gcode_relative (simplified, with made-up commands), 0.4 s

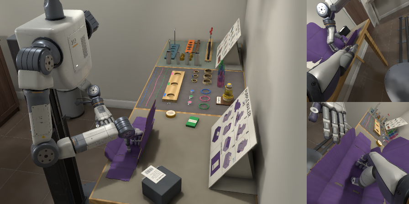R 325 -24 837, 1 0 -100, 8 100 0, 40, tips 16 20 124, 21 75 125, 4 74 125, -12 75 122, -27 77 109. L 137 92 817, 13 -16 -98, -63 75 -20, 30, tips 55 -104 74, 27 -144 97, 5 -154 102, -18 -145 98, -39 -121 88. Base. Camera 674 -1061 1765, -19 83 -53, 98 20 -3

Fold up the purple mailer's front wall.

T1 G91 G1 X0.0 Y0.0 Z0.0 A0.0 B0.0 C0.0 S38.7
T1 M100 (thumb) -1.5 0.6 -0.2
T2 G91 G1 X36.6 Y-3.4 Z18.8 A1.9 B1.8 C2.6 S29.4
T2 M100 (little) -0.6 1.0 0.5
